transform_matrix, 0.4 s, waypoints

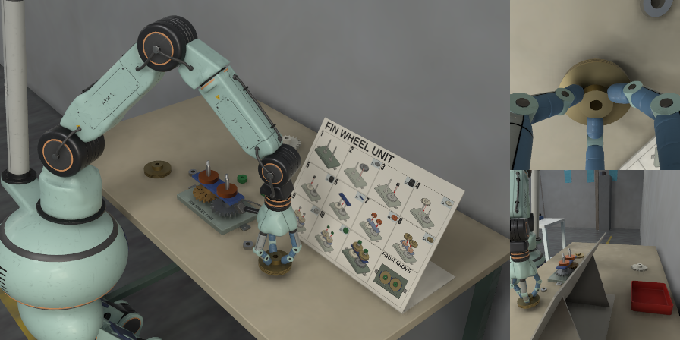R 252 -421 893, -1 1 -100, 100 1 -1, 28, tips 0 -21 146, 20 11 146, -19 11 146. Base. Camera -530 -1317 1883, 53 66 -54, 78 -62 1
matrix: -0.005 1.000 -0.007 0.252 1.000 0.005 0.014 -0.421 0.014 -0.007 -1.000 0.893; gripper: 0.028; thumb: 0.000 -0.021 0.146; index: 0.020 0.011 0.146; middle: -0.019 0.011 0.146
base: 0.000 0.000 0.000

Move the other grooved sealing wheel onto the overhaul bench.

matrix: -0.004 1.000 -0.002 0.256 1.000 0.004 0.006 -0.424 0.006 -0.002 -1.000 0.876; gripper: 0.013; thumb: 0.000 -0.006 0.139; index: 0.000 0.002 0.136; middle: 0.000 0.000 0.135
